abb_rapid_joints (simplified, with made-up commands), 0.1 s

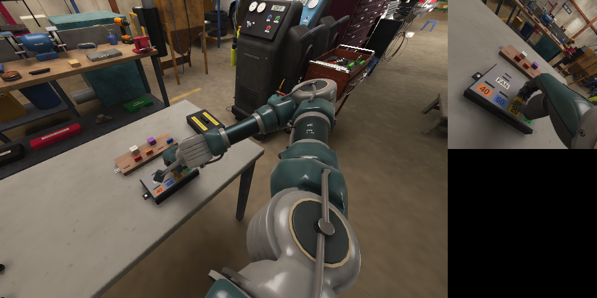R joints 101 82 -121 135 -148 59 -101, 446 -264 59, 11 -1 -99, 99 -12 11, 3, tips 15 37 124, 23 56 125, 6 55 125, -10 43 56, -22 41 51. Torso joints 668. Base. Camera 96 -70 550, 40 -57 -72, -82 -57 0
MoveAbsJ [100.6,82.2,-120.6,135.0,-147.9,59.3,-100.7], v10, fine, tool0;
g_MoveTo 3.3;
Set_thumb [14.8,37.4,123.6];
Set_index [23.1,56.3,124.9];
Set_middle [6.1,55.1,124.9];
Set_ring [-10.1,42.6,56.1];
Set_little [-21.8,41.4,51.3];
Set_torso [667.9];
Set_base [0.0,0.0,0.0];

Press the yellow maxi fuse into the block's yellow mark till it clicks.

MoveAbsJ [101.0,82.5,-120.1,135.5,-146.6,60.1,-101.4], v20, fine, tool0;
g_MoveTo 0.0;
Set_thumb [17.5,58.3,115.1];
Set_index [21.4,46.6,121.2];
Set_middle [5.9,44.4,120.6];
Set_ring [-10.2,42.8,55.7];
Set_little [-21.3,41.0,51.7];
Set_base [0.1,0.0,0.0];
